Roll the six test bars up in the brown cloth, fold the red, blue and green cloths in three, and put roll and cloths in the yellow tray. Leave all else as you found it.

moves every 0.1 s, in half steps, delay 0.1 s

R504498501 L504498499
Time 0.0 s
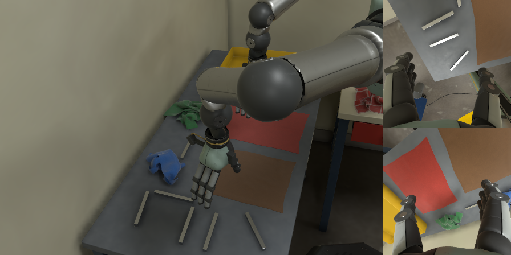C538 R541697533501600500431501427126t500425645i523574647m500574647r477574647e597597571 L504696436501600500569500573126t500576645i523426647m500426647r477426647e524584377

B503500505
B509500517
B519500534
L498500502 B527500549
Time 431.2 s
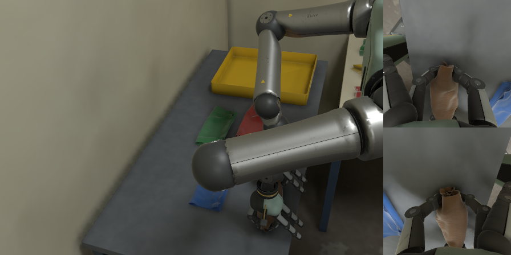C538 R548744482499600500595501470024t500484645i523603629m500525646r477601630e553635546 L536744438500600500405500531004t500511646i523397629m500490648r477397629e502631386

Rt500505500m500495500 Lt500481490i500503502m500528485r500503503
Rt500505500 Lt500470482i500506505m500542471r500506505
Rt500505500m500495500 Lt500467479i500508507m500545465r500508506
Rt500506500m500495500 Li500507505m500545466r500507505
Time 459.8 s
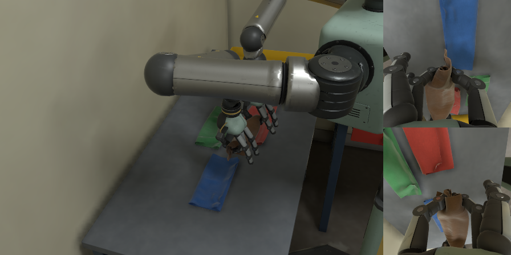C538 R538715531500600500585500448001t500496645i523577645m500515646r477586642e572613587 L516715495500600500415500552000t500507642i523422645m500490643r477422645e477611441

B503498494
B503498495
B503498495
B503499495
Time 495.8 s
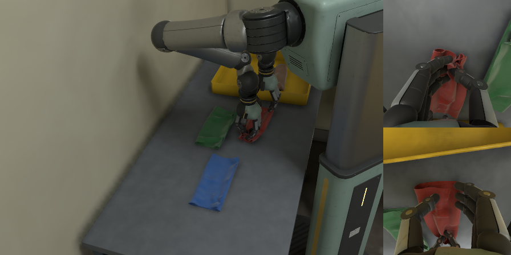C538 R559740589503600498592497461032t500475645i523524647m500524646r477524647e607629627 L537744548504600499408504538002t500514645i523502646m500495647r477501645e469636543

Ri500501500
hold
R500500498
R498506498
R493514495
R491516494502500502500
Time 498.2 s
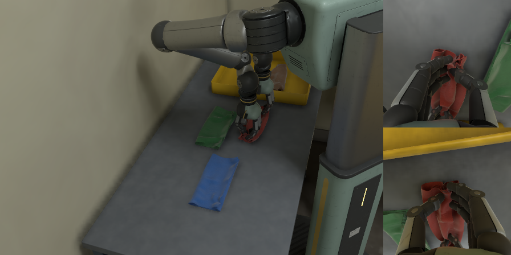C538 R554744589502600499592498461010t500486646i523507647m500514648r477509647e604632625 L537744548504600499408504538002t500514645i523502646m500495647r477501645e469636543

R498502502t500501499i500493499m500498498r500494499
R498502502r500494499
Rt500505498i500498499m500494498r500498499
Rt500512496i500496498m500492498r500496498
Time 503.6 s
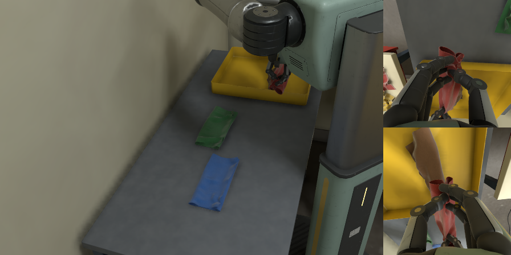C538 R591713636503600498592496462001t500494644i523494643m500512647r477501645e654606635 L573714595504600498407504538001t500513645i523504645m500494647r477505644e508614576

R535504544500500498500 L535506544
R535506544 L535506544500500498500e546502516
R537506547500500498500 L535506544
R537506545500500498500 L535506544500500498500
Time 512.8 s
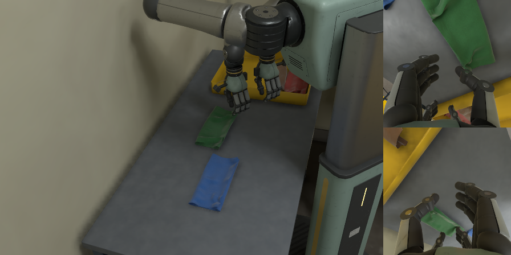C538 R555723578502600497547497412033t500474645i523524647m500525646r477525646e604620626 L522724561502600497452504588033t500526645i523476646m500476647r477475647e465611541

R494504477 L489504482e482522475
R501500494 L499502496
hold
hold
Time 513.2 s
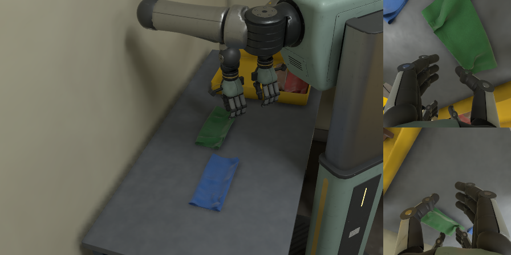C538 R555724577501600497546497411033t500474645i523524647m500525646r477525646e601621625 L521725559502600497453504588033t500526645i523476646m500476647r477475647e463614537

hold
hold
hold
R504500499 L504498499
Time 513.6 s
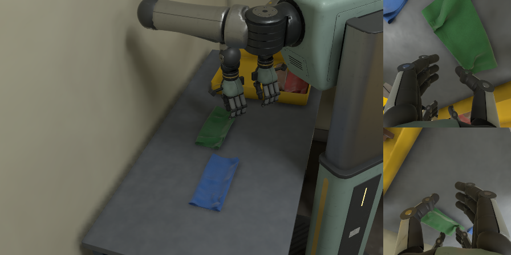C538 R555724576501600497546497411033t500474645i523524647m500525646r477525646e601621625 L521725559502600497453504588033t500526645i523476646m500476647r477475647e463614537

hold
hold
hold
hold
B500501503
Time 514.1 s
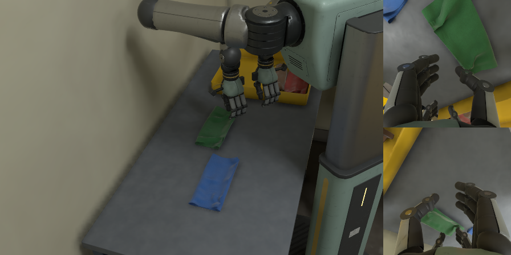C538 R555724576501600497546497411033t500474645i523524647m500525646r477525646e601622625 L522725559502600497453504588033t500526645i523476646m500476647r477475647e463614537

B498502511
B496504522
B494506534
B493508545
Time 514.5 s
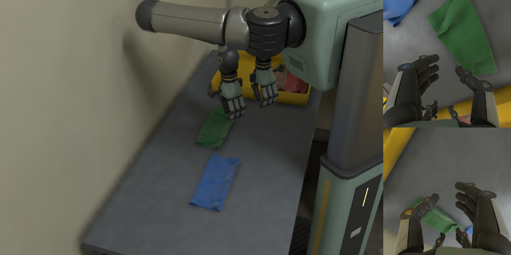C538 R550724572501600497552497414033t500474645i523524647m500525646r477525646e593622623 L518725553502600497448504585033t500526645i523476646m500476647r477475647e460614527

B491510556
B490512564
B488513569
B487513574
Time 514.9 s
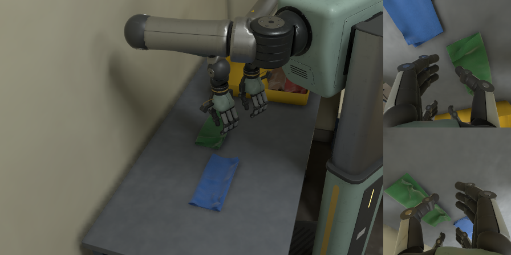C538 R535724553502600497569497427033t500474645i523524647m500525646r477525646e570622614 L507725527503600497431504572033t500526645i523476646m500476647r477475647e457614495

B487513577
B487514578
B487514576
B488513573
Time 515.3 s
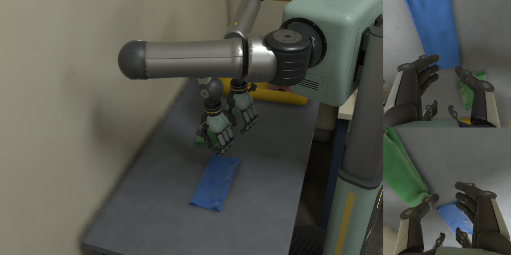C538 R524724529503600498583497445033t500474645i523524647m500525646r477525646e544622596 L503725497503600498416504555033t500526645i523476646m500476647r477475647e461614454

B489512570
B490511563
B491510554
B493508544
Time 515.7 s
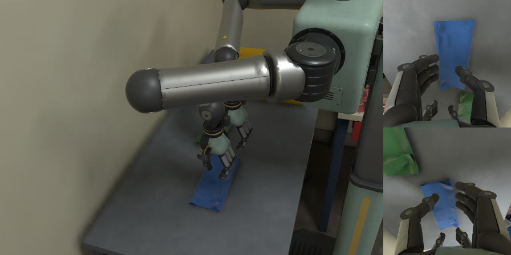C538 R519724509503600499592497461033t500474645i523524647m500525646r477525646e526622578 L504725474503600499408504539033t500526645i523476646m500476647r477475647e471614423

B495506532
B496504521
B498501509
hold
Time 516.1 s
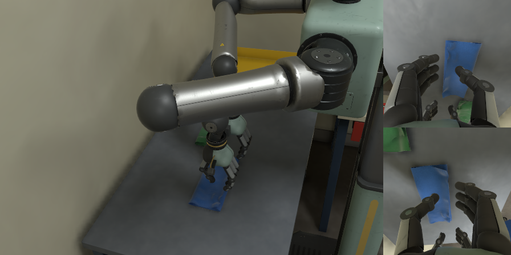C538 R518724503503600499594497466033t500474645i523524647m500525646r477525646e520622570 L505725468504600499406504534033t500526645i523476646m500476647r477475647e477614412

hold
hold
hold
hold
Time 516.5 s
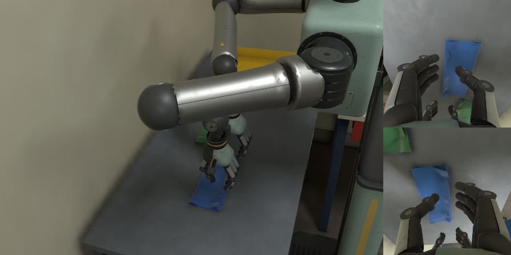C538 R518724504503600499594497466033t500474645i523524647m500525646r477525646e520622570 L505725468504600499406504534033t500526645i523476646m500476647r477475647e477614412

hold
hold
hold
R502508502 L502508502
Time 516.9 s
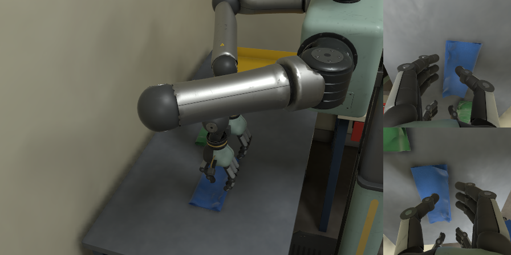C538 R518724503503600499594497466033t500474645i523524647m500525646r477525646e520622570 L505725468503600499406504534033t500526645i523476646m500476647r477475647e477614412

R502520502500500502500 L502520502500500502500
R499532504502500502500 L502532502
R499542504501498504500 L501540504501500504500
R499546504 L501546504
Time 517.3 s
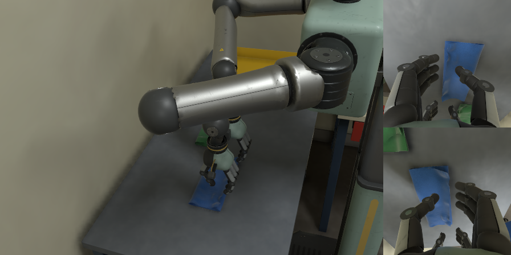C538 R518732504501600499594499466033t500474645i523524647m500525646r477525646e520626569 L505733469502600499406502534033t500526645i523476646m500476647r477475647e476619414

R499546506502500502500 L503544505501500504500
R499546506502500502500 L501546504e503542505
R502544502 L502544502e507548493
R502536502500500502500 L502534500e508538491
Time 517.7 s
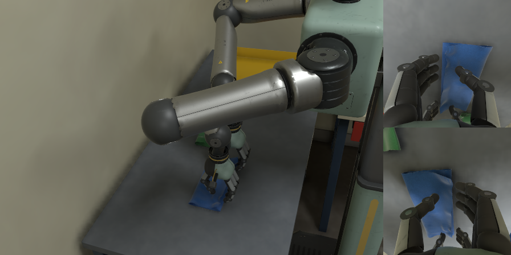C538 R517742505501600500594500466033t500474645i523524647m500525646r477525646e521632568 L505742469500600499406501534033t500526645i523476646m500476647r477475647e477628414

R502524500 L502524500
R502512500 L502512500
hold
hold
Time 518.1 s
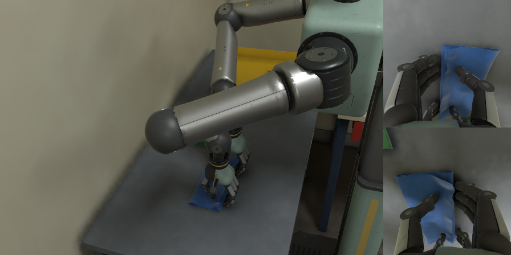C538 R517744504500600500594500466032t500475645i523524647m500525646r477525646e521634567 L505745469500600500406500534032t500526645i523476646m500476647r477475647e478630414

Rt500498500
Rt500501500i500498500r500499500 Lt500499500i500501500m500502500r500502500
R502502500t500504500i500495500m500496500r500495500 L502502502t500496500i500504500m500505500r500505500
R500502502i500495500 L500502502m500505500
R500502502i500495500r500495500 L500500502t500496500i500504500m500505500r500505500
R500502502t500503501i500495500m500496501r500495500 L500500502t500496501i500504500m500505500r500505500
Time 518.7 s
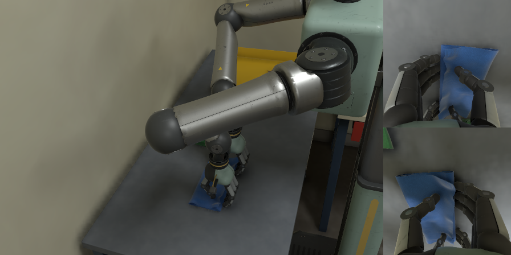C538 R517744505499600500594501466026t500478644i523519647m500521646r477520646e521634568 L504745469500600500406500534025t500523644i523479646m500480647r477480647e478630414

Rt500503501i500495500m500496501r500495500 L498502502i500504500m500505500r500505500
R500502502t500503501i500495500m500496500r500495500 L498502502t500496500i500504500m500505500r500505500
R500502502t500504501i500495500m500494500r500495500 L500502502t500496500i500504500m500505500r500505500
R500502502t500504500i500495500m500494500r500495500 L500502502t500496500i500505500m500506500r500505500
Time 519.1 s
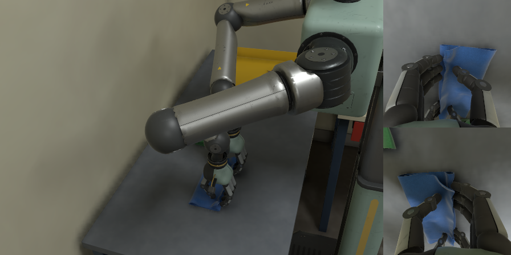C538 R516744505499600500594501466019t500481645i523514647m500517647r477515647e521634568 L503745470500600500406500534016t500519645i523483646m500485647r477485647e478630414

R500502502t500505500i500495500r500495500 L498502502t500496500m500506500r500505500
R500504502t500505500i500494500m500494500r500495500 Lt500496501i500505500m500506500r500505500
R498504502t500505500i500494500m500493499r500495500 L500502502t500496500i500505500m500506499r500505500
R500502502t500505500i500494499m500494499r500494499 L500502502t500496500i500505500m500506499r500506499
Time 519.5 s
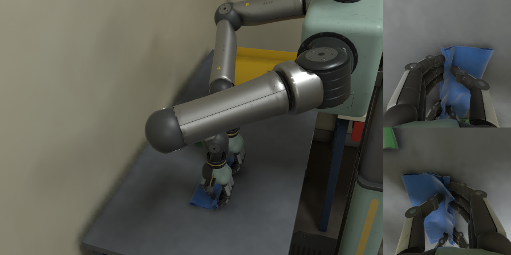C538 R515744505499600500594501466010t500485645i523509647m500512647r477511647e521634568 L503744470500600500406500534008t500516645i523488646m500490647r477490647e478630414

R500502502t500504500i500494499m500494499r500494499 L500502502t500495500i500505500m500506500r500506500
R500504502t500504500i500494500m500495500r500494500 L500502502i500505500m500506500r500505500
R499504504t500499500m500495500r500495500 L498502502t500501500i500505500m500506499r500505500
R499504504t500499500i500496500m500493499r500494500 Lt500501500i500505500m500502499r500505500
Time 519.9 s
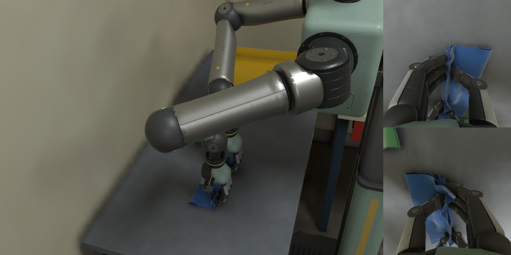C538 R514744505500600500594500466003t500488645i523503647m500509648r477506648e521634568 L502744470500600500406500534003t500514645i523493647m500493648r477496647e478630414

Rm500492499r500494499 Li500506500
Rt500501500m500497499r500497499 Lt500496499i500502499m500504498r500502499
Rt500507497i500496498m500495497r500496497 Lt500491496i500504497m500507497r500504497
Rt500513495i500494497m500492496r500493496 Lt500485494i500506496m500510496r500507496
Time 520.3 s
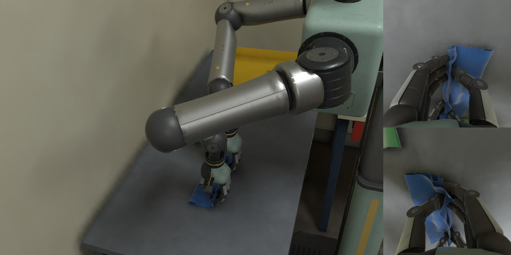C538 R514744505500600500594500466003t500486645i523501647m500507648r477504648e521634568 L502744470500600500406500534003t500515645i523496647m500494647r477498647e478630414

Rt500516493i500492496m500490495r500491495 L500502500t500484493i500507496m500511495r500508496
L500502500
R504502503r500493497 Lr500506497
hold
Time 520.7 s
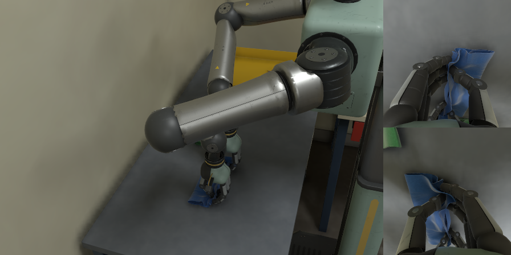C538 R514744505500600500594500466000t500490644i523495644m500507647r477500645e521634568 L502745471500600500406500534001t500512644i523500644m500493647r477500646e478630414

Li500502499
Ri500498499
R502498502 L500498500
R499488504502500502500 L498488500500500502500
R495476505 L494476501501500504500
R493464505501500504500 L491464503503498507500
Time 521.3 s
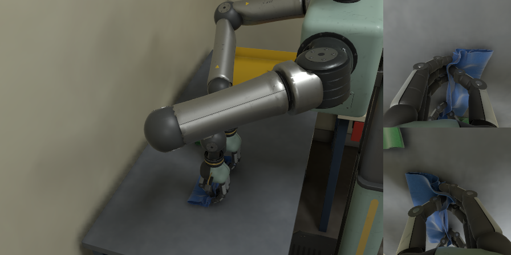C538 R513741506499600501594502467000t500490644i523494644m500508647r477498645e521632568 L500741471498600501406498534001t500512644i523501644m500493647r477500645e477628414

R491456507501500506500 L491456507503498507500
R492454511503500507500 L490454509501500506500
R489454514503500509500 L488454510501500508500
R487456514503500509500e497460506 L488456512503500509500
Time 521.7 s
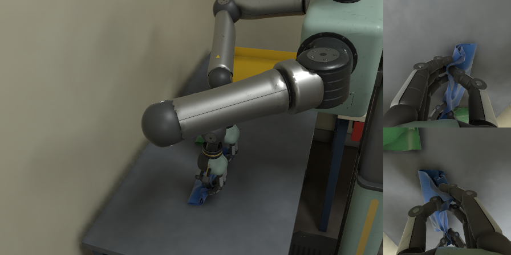C538 R510731508493600502594508467000t500490644i523493643m500508647r477498645e521626571 L497732473493600503406492534001t500512644i523502643m500493647r477500645e477623413

R487458514505500509500e497462504 L487456514503500509500e495468507
R490458512505500509500 L488456512503500509500
R491456515503502509500 L490456512503500509500
R493458519503502507500 L493458517503500509500
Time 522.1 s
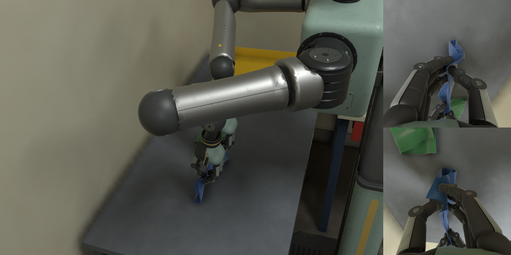C538 R507723510487599504593514467000t500490644i523493643m500508647r477498645e520618572 L495724475488599505407487533001t500511644i523502643m500493647r477500645e476616414

R496458524503500505500 L496460522501500506500
R498460526501500504500 L498458524501500506500
R498460524501500506500e509464520 L498458524501500506500
R498458524e508446512 L498458524501500504500
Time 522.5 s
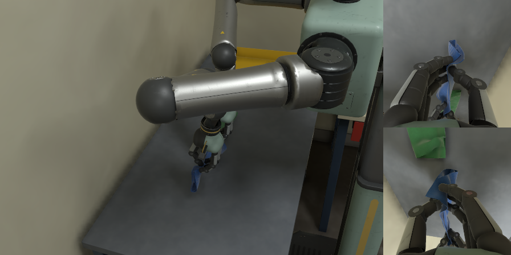C538 R506715515483598506593518467000t500490644i523493643m500508647r477498645e522611576 L493715480483598506407482533001t500511644i523502643m500493647r477500645e476611418

R498462522501500504500e509442508 L499464520501500504500
R499470516501500504500 L499472516501500504500
R502482512502500502500 L500480510
R501490506 L499490506
